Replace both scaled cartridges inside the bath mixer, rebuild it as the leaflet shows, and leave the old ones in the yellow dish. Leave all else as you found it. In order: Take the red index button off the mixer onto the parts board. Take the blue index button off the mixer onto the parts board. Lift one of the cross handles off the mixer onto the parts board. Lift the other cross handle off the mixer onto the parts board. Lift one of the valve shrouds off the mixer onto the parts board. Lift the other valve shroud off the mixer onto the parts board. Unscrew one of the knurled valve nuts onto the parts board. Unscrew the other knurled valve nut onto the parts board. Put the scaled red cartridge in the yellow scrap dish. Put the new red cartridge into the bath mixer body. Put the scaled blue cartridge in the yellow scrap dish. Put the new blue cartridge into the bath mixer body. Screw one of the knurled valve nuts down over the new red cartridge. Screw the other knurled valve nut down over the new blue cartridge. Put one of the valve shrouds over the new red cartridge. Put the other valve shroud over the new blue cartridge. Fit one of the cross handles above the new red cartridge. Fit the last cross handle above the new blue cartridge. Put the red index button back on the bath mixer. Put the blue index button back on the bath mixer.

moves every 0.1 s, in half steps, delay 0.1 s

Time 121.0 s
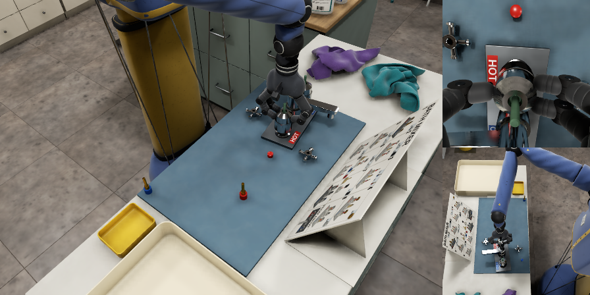C548 R533699458500600500415500552042t500464660i515528660m485528660e457556404

R500484502
R500466502
R500450504e490464501
R500440504
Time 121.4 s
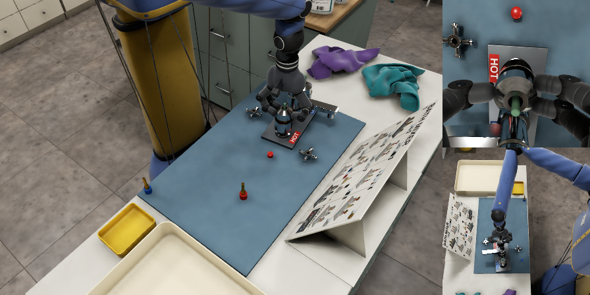C548 R533695458501600500415500552041t500465659i515528660m485528660e456554404

R500430504
R498424502
R480434500
R452454499e451468491
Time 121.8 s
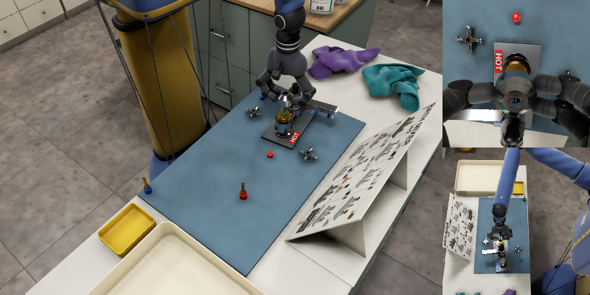C548 R531679457501600500415501552041t500465659i515528660m485528660e450542404

R435500496e448498483
R435548496e460534480
R442578497e472558481
R447584497e474562482
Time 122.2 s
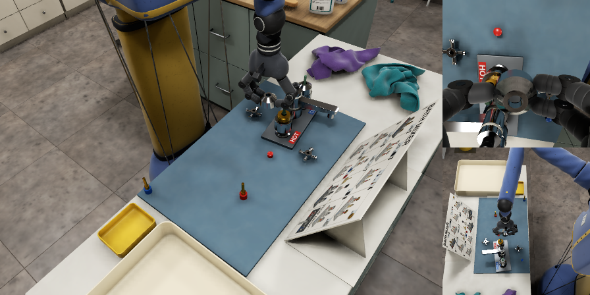C548 R519684456501600500415501552041t500465659i515528660m485528660e443543401

R450578499
R452570501
R456562500
R462556500
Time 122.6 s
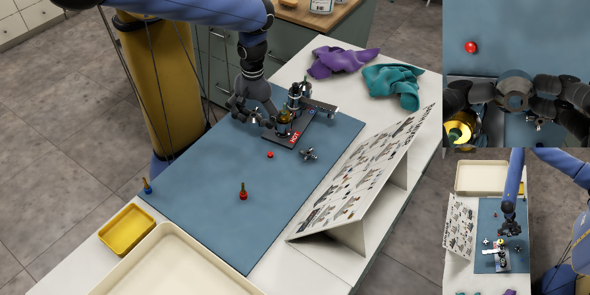C548 R509701454500600500415500552041t500465659i515528660m485528660e438556398

R470548501
R474540500
R478532500e473544492
R484524500e469548491
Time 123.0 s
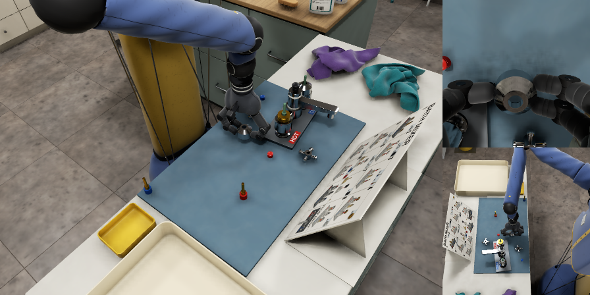C548 R502713454500600500415500552041t500465659i515528660m485528660e432567395

R488514501e473536492
hold
R500498504498500500500
hold
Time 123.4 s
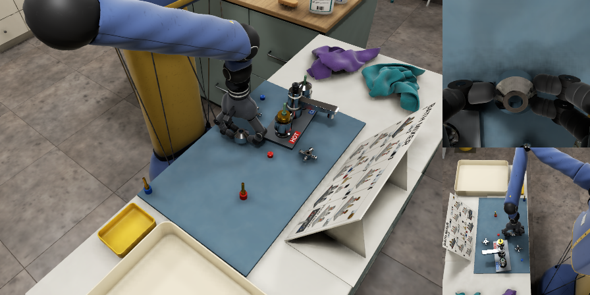C548 R500715453501600500415500552041t500465659i515528660m485528660e429571395

hold
R500500502
R498504502t500502499i500496498m500496498
R498508502
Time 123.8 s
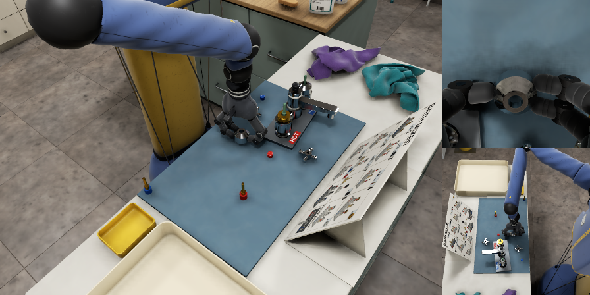C548 R500715453500600500415500552041t500465659i515528660m485528660e430571395

R500510504
R502508504
R500504502
R500502502
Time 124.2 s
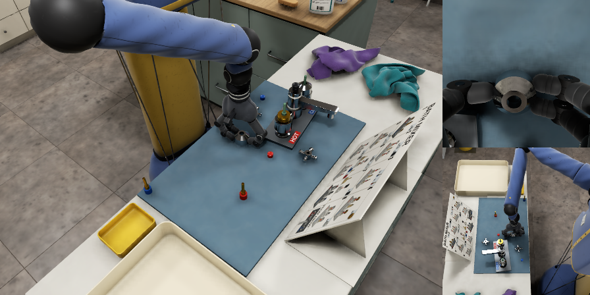C548 R500717454500600500415500552041t500464659i515527659m485527659e430573395

R500504502
R500504502
R500502502
R500496502
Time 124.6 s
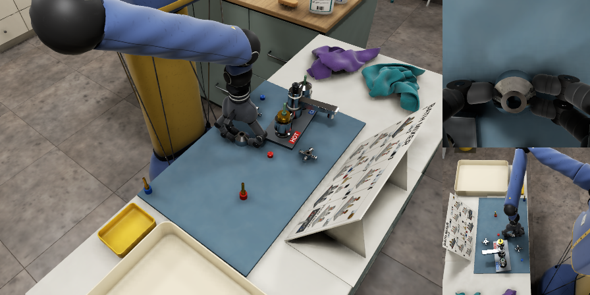C548 R500718454500600500415500552041t500463659i515527659m485527659e430574395

hold
hold
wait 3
R500498504t500502500i500499500m500499500
Rt500501500i500499500m500499500
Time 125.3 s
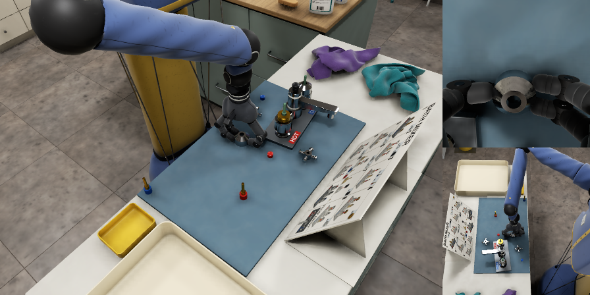C548 R500718453500600500415500552041t500463659i515527659m485527659e430574395

Rt500499501i500502500m500502500
Rt500499502
Rt500499502
hold
R500482502
R500456502
R509428507t500498504i500504500m500504500
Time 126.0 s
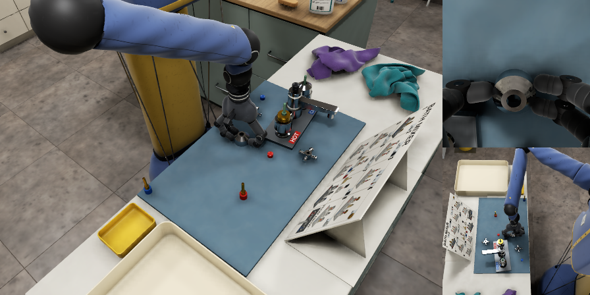C548 R500717453500600500415501552045t500462661i515529659m485529659e429573395

R520412518t500499502i500507504m500507504e508442503
R534406525t500501500i500507504e521436506
R545406532e537436513
R554410537t500501499m500502502
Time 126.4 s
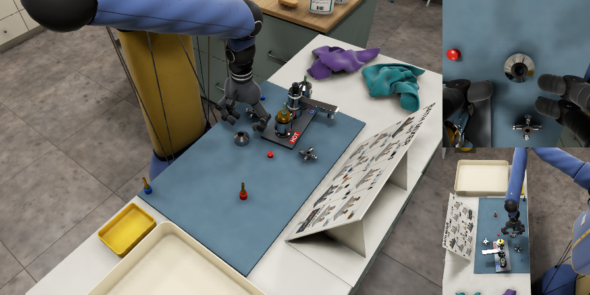C548 R504700456501600499415501552051t500461664i515535662m485535662e431561396

R556414539i500501501
R562424542502498502500
R571440550e567464526
R580454555e581474532
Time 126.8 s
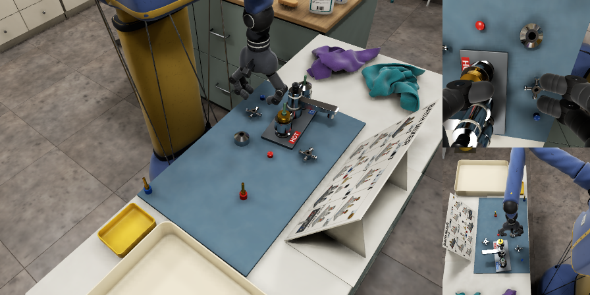C548 R516682464500600500415500552052t500462663i515537664m485537664e443549400

R584460556e584480536
R586472558e582492536
R586492560e586504540
R582508559e584516540
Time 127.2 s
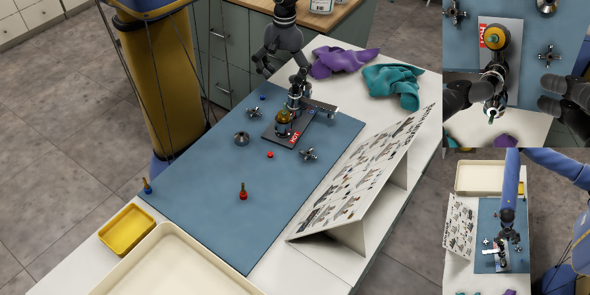C548 R533673476499600500414500552053t500462663i515537664m485537664e462544409

R573514551e574516539
R560510543
R543506532
R524502520
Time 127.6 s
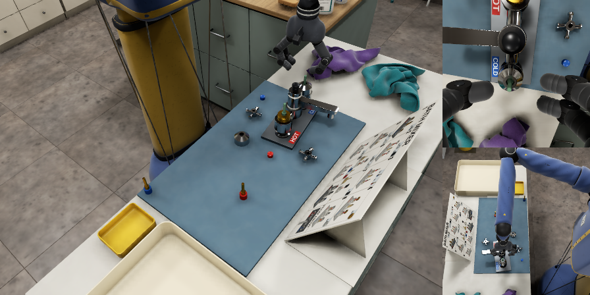C548 R549676487499600500414499552053t500462663i515537664m485537664e479546418

R511500509
hold
hold
R498522502
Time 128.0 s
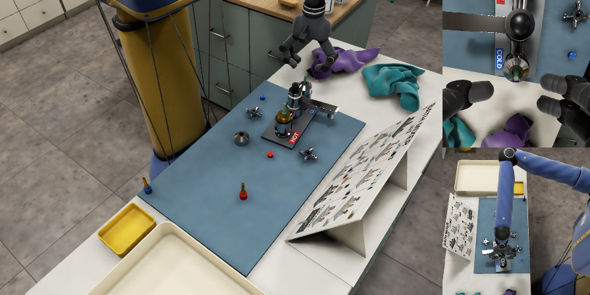C548 R553677490500600500414500552053t500462663i515537664m485537664e482547420

R500546502
R500564502
R500566500
R498564502
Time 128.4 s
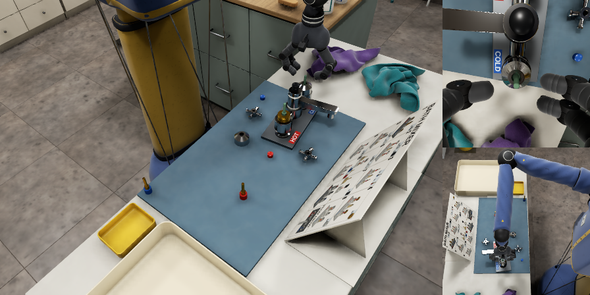C548 R553685490500600500414499552053t500462663i515537664m485537664e483554420

R498552504e506536499
R498538504e504526500
R500524504e504518502
R500514504500502498500
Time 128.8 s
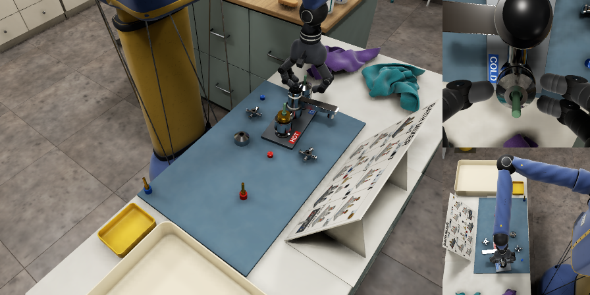C548 R553697489500600500414500552053t500462663i515537664m485537664e485562420

R500502502
hold
hold
Rt500504496i500496496m500496496
